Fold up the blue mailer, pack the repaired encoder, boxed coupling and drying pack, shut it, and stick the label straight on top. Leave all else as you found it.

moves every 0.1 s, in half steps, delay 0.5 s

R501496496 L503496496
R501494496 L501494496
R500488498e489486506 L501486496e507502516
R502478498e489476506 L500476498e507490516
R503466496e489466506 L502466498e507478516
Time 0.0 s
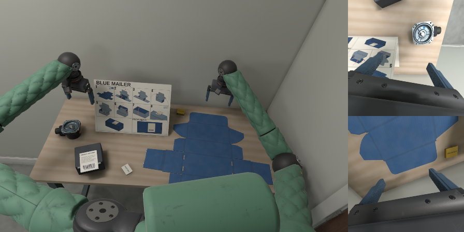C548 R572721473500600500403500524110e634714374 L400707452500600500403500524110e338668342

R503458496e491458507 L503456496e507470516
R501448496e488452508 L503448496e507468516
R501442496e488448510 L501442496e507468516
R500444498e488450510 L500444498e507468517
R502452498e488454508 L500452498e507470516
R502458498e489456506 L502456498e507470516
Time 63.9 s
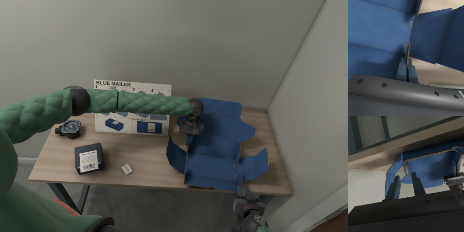C548 R588735360511546588401500513028e605656199 L533743418497596472401500513002e412665409

R506530560499500498500
R509536570497502500500
R506534570
R506530560497500500500
R503522544497500500492
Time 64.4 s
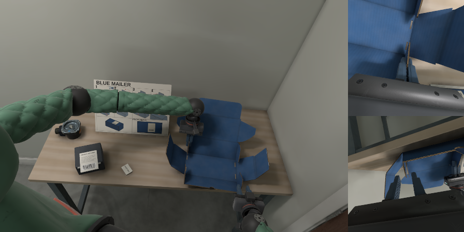C548 R588736362511546588401500513028e605657200 L533743418497596473401500513002e412665409

R503512532e504516546
R497506515e503510532
Re502504519
hold
R499496498500500500493
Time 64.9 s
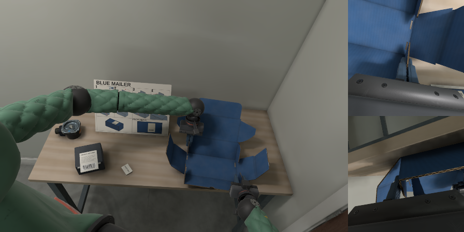C548 R591745379512547587401500514017e604669215 L533744418496596472401500514002e412665409

hold
R499496498500500500496
hold
R499496498502500499497
hold
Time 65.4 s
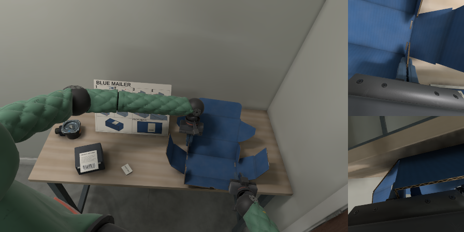C548 R591747382512548587401500514017e604671219 L533743418497596473401500513002e412665409

hold
R497498503493502501500
R497502505486502501500 L497498497
R499504508476500502500 L498498494504502499500
R500506510467502504500e543454568 L498498491509502498500
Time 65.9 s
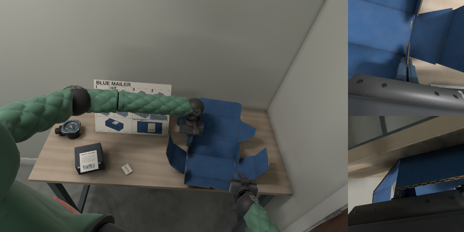C548 R591747382512547587401500513002e604671219 L533743418496596472401500513002e412665409

R502510512460502505500e533466571 L498496491512502498500
R500514513454502507500e520486574 L498496491513500500500
R502516512450502505500e507506575 L498496491512502498500
R499520508445502506500e502516581 L496498493512502498500
R498522507445502506500 L496496493513502500500
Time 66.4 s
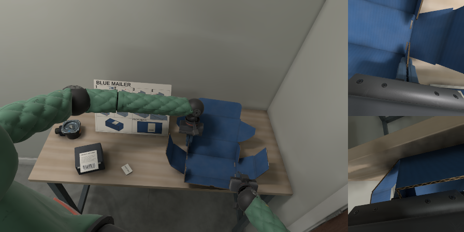C548 R591748383511555582401500513002e610664225 L532743417497596474401500513002e411665409

R498524507445502506500 L498496494514500499500
R497524505450500505500 L496496493514500499500
R495522504455500506500 L495498494513502497500
R497518500467500504500 L496496493513502497500
R497514500478500502500 L496496493514500499500
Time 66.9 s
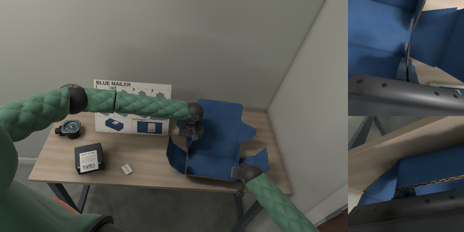C548 R592751386506587549401500513002e615658242 L532744415499599485401501513002e409664411

R496514498 L496496493514500499500
R496514498500500500510 L496498493514500499500
R496514498506500498500 L496498493514500499500
R496514498504500499516 L496498493516500497500
R498510504513500497500 L498498494514500499500
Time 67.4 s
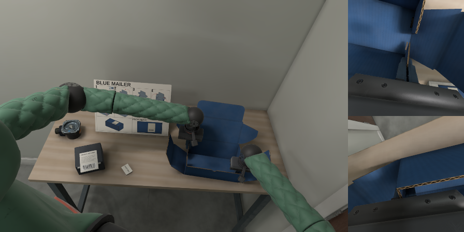C548 R592755388502599513401500514002e614662260 L532744414500600497401501514002e408664411

R500506516527500496505 L498500494514500499500
R502500522539500494500 L497502490522500498500e513494500
R501498523542500494500 L494502484533500496500e513492500
R500500516533500496500 L494502484537500495500e514496499
L496502485535500495500e516502494
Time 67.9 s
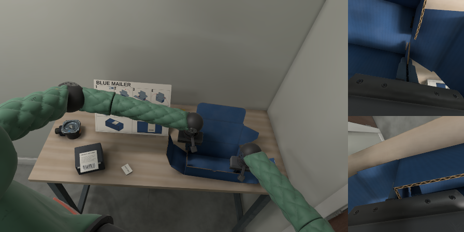C548 R592756388502599512401500514018e613663263 L532744412502600508401501514002e407663412

R497510500509500498500 L495504488529500494500
R497512500 L496504493523500497500
L498502494
L497498497507500499500
hold
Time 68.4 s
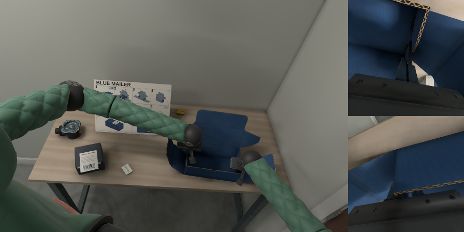C548 R593753393505593536401500514023e614662255 L532745409504595531401500513002e408662412

hold
R497512503504500499492 L498496501497500500500
R497512505 L498494501496500501500
R497512505
R496512501506500501497 L497496500500500500500
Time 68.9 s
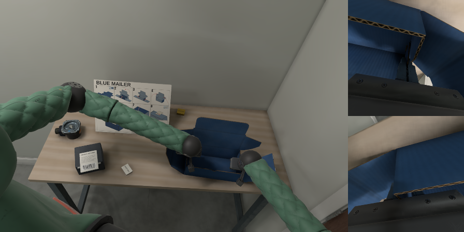C548 R593753393506593537401500514023e614662255 L531746408506590544401500514002e409663411

hold
R497512497504500499495
hold
R496512498504498499497
hold
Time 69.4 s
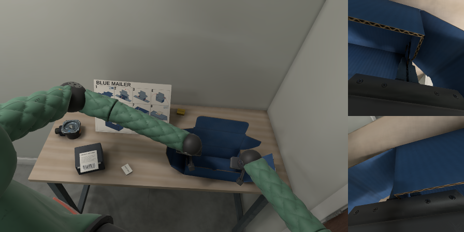C548 R593753394506593537401500514012e614663256 L531745408506591541401500514002e409663411

hold
hold
L497498500502500499524
hold
hold
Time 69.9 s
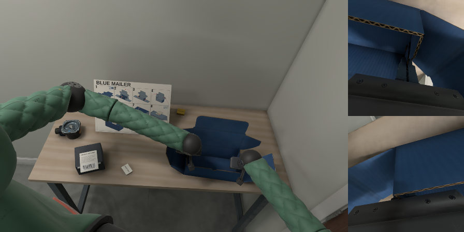C548 R593753394505593537401500514003e614663256 L531745408506591541401500514002e409663411

hold
L499496498
hold
L498486494
L496466485e508486506
L492440475500500500494
L486422467496500498500
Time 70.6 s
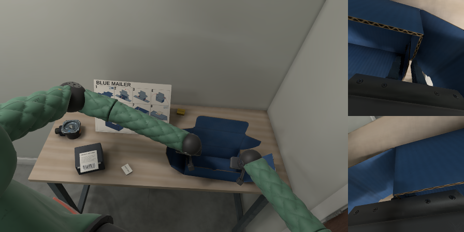C548 R593753394505593537401500514002e614662256 L531746408506591541401500514026e408663411

L473414468489502496500e471476519
L459416479480502491500e444474523
L446420490473502489500e421478524
L437424495469502487500e407486519
L429438496470502489500e402490513
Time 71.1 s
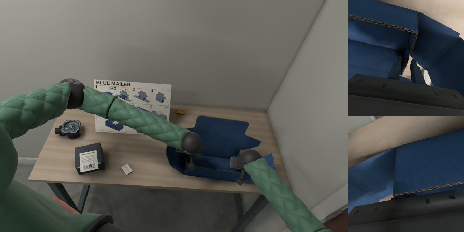C548 R593753394505593537401500514002e614663256 L531737405506591541401500514020e408660413

L422462500477502491500e401496506
L420490504484500493500e406502500
L420514507490500498500e417506496
L431520508e435506494
L443522506e450506492
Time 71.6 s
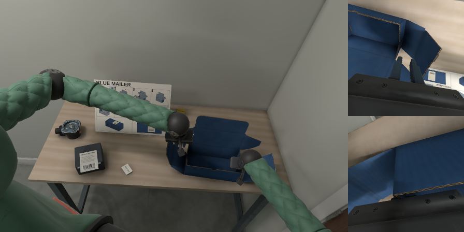C548 R593753394505593537401500513002e614663256 L521719400514596525402511514020e391654419

L463514502e469504494
L482508500
L494500499
hold
hold
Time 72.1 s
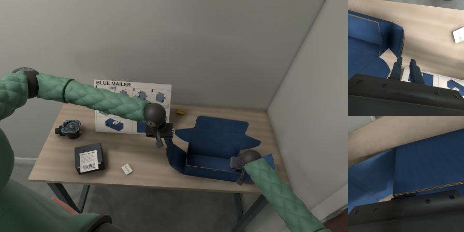C548 R593753394505593537401500513002e614663256 L500717402519597512402517513020e368654419

L513522500
L530542499500500500510
L552528494
L564498489500500497530e568508501
L555486491
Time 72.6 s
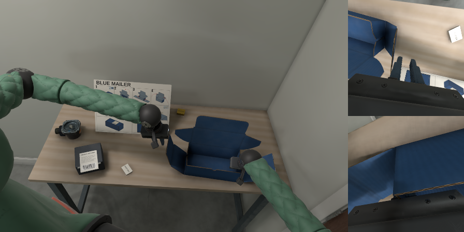C548 R593753394505593537401500513002e614662256 L497719402519597512402517513020e363654418

L539494494499500496520
L533502493500502490500
L536512494497502484500
L546520493498502478500
L553528492497502474500e513536481
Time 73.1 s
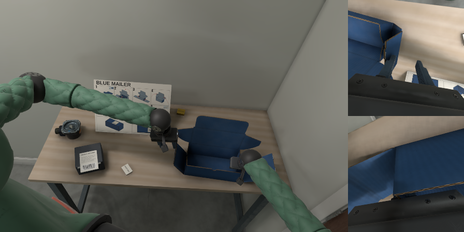C548 R593753394505593537401500513002e614662256 L508724401519597512402518513050e373658417

L551540489497502468500
L545550489496502467500
L545536489
L551516489500500497494
L552508491501500514500e587492501
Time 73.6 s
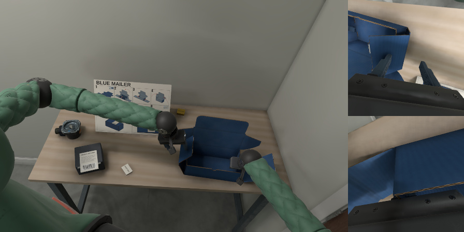C548 R593753394505593537401500513002e614663256 L519726400531595510405529514070e378662415

L542514494503498526485
L520526499498500538500
L502540499491500546492
L497556500487500550500
L497564500488500546495
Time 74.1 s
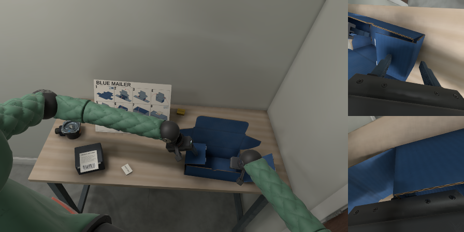C548 R593753394505593537401500513002e614663255 L532735398545589508411544514070e381672409

L494564499493500529500e567508478
L493560498498498510486e532516482
L487542500e504518489
L486524499500500497490
L484512500499500498485
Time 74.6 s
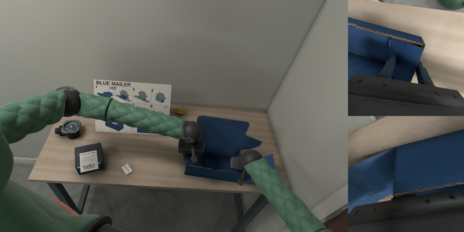C548 R593753394505593537401500513002e614662256 L535744398509600503401509513045e404667410

L484508500500500500490
L489504499500498497491
R493510501506502498500 L489502499502498499492
L492502499500500500494
L493500498500500500495
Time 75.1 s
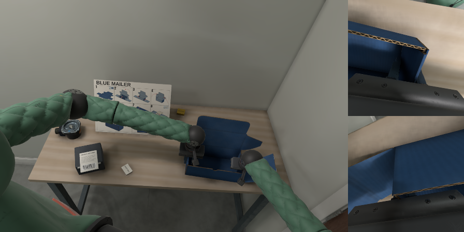C548 R593753394504593537401500513003e614662255 L533752398500600500401500513025e410668408

hold
hold
hold
L497504500500500500509
L497508500
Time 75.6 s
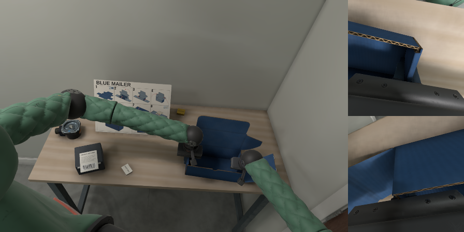C548 R593753394505593537401500513002e614662255 L531753398500600500401500513009e408669408

L497514500
L496522501
L496526501500500497509
L497528500
L496526498
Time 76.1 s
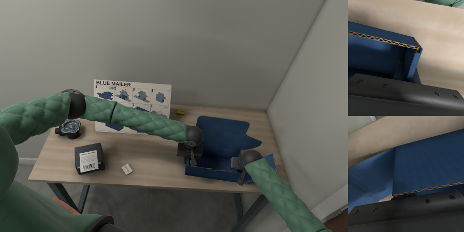C548 R593753394505593537401500513002e614662255 L531753398500600500401500513009e408669408

L497528500
L496528498500500500509
hold
hold
L496524498500500500506
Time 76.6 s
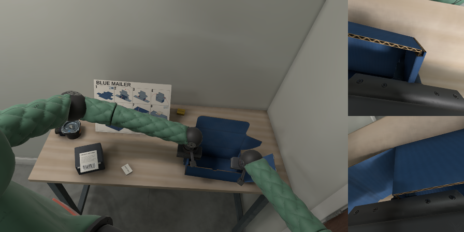C548 R593753394505593537401500513002e614662256 L531755398500600500401500513010e408670407

L496514498
L496504498
L496500498500500497506
hold
hold
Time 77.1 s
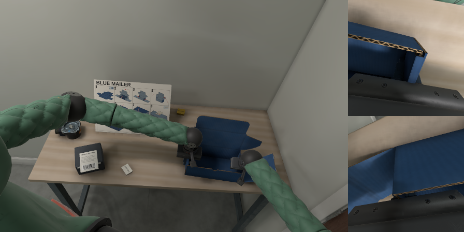C548 R593753394505593537401500513002e614663256 L531756398500600500401500513011e409671407

hold
hold
R493512501504502499523
hold
hold
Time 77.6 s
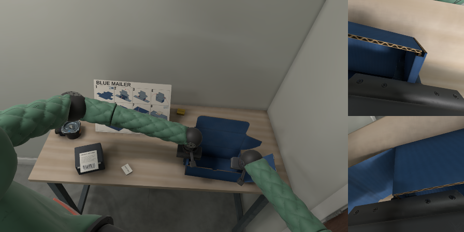C548 R593753394505593537401500513002e614662255 L531756398500600500401500513010e408671407

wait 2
L497502500
R494498492
R493476482
R493448472
R492420465e521456469
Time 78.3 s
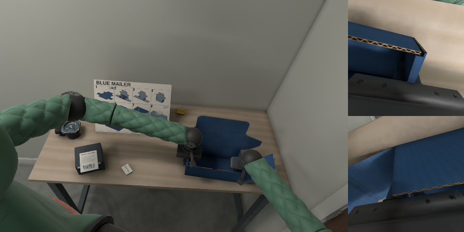C548 R593753394505593537401500513025e614662256 L531756398500600500401500513009e408671407

R500412466500500500494e524448475
R516418472495498504500 L496502498
R536428484492498509500
R559440493487496513500
R577446499481496515500
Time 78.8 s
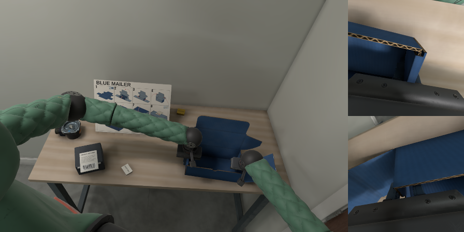C548 R592751392505593537401500514025e615660252 L531756398500600500401500513009e408671407

R591444503478496518500
R595450502477496516500
R594468498482496510500
R591492495487498500500
R586516491492500491500
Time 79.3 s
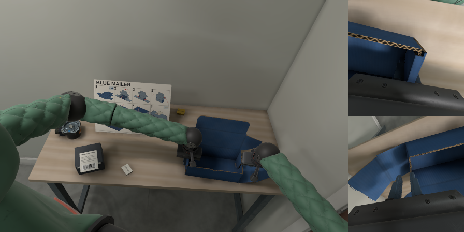C548 R597731386501594535401497513019e621646246 L531756398500600500401500513009e408671407

R574528489494502487500
R556528490496502485500
R536520494498502488500
R515508496
R503500497500500497500
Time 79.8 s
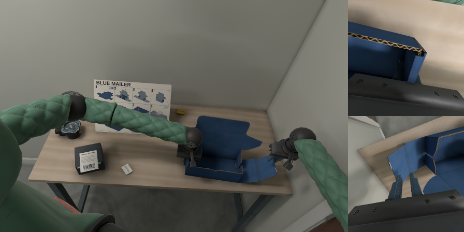C548 R624721386489598517401487511019e622642251 L531756398500600500401500513009e408671407

hold
hold
hold
hold
R497496500
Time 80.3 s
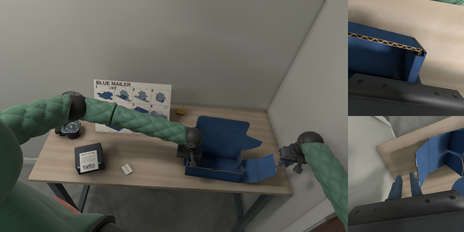C548 R637728384498599514401496512019e622643253 L531756398500600500401500513009e408671407

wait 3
R486526499502500506500e493518524
R473550499502500512510
R449528501502500519500
R431482508504498520530
R427454509503498516500
R430456509500498510527
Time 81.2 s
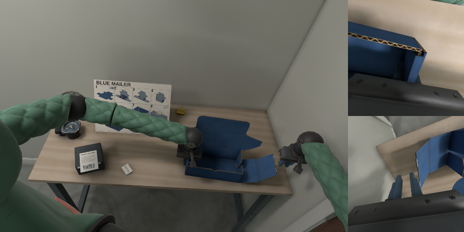C548 R637728385498599514401496512019e622644253 L531756398500600500401500513009e408671407

R425466510502500512500 L494502499500498500500
R418482511503500516500
R411502511504498520500
R406518512505496525500
R418538508505498532500e482544522
